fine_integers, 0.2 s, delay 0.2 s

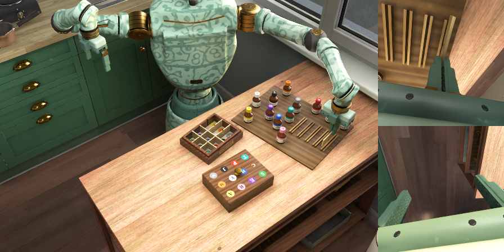R 362 -392 329, -1 1 -100, 74 67 0, 110. L 600 500 85, 0 0 -100, 75 66 0, 2. Base. Camera 1656 -99 1237, -71 2 -71, 7 100 -4
36219,-39235,32926,-12747,-28617,-36,11000,60025,49985,8502,-13024,-28580,25,225,0,0,0

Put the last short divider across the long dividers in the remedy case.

36214,-39262,32916,-12748,-28618,-39,11000,58668,44554,13461,-15413,-27292,105,26,11,-11,-3
